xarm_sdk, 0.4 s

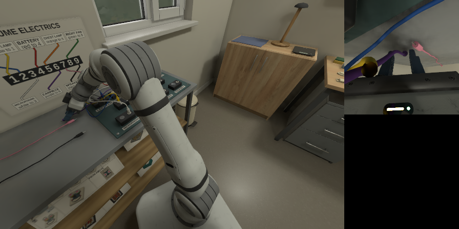R 576 390 821, 5 72 -69, -100 7 1, 30. Base. Camera -3 116 1245, 63 -29 -71, -42 -91 0
arm.set_servo_cartesian([575.6, 390.3, 821.1, 179.3, 46.4, -94.5])
arm.set_gripper_position(234)
base.move(0.0, 0.0, 0.0)

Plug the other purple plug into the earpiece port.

arm.set_servo_cartesian([578.0, 389.7, 817.5, 179.4, 46.4, -94.5])
base.move(0.2, 0.0, 0.0)
